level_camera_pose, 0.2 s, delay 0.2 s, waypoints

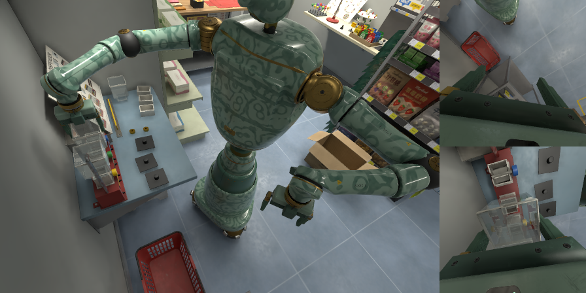R -426 628 549, 2 100 0, 89 -2 46, 90. L 269 656 273, 0 100 0, 92 1 -39, 110. Base. Camera 1680, 8 77 63, 99 -10 0
R393657387502600500589498546090 L567664318500600500592501461110 B500500500

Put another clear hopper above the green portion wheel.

R391658386501600500589499546079 L567664318499600500592501460110 B500501500
